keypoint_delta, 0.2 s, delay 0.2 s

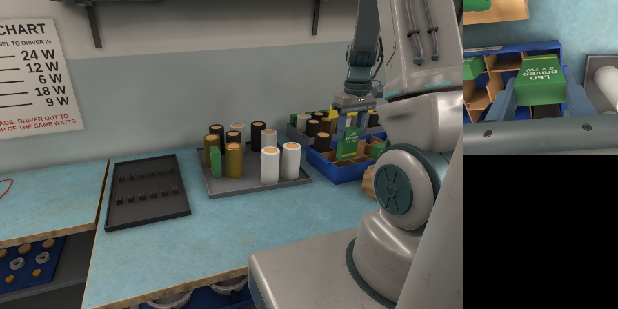R 339 324 756, 0 100 -1, -95 0 -31, 51. Base. Camera 486, -1 45 89, 100 3 0

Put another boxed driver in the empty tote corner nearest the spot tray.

R500539496489500500508500506 B500500500
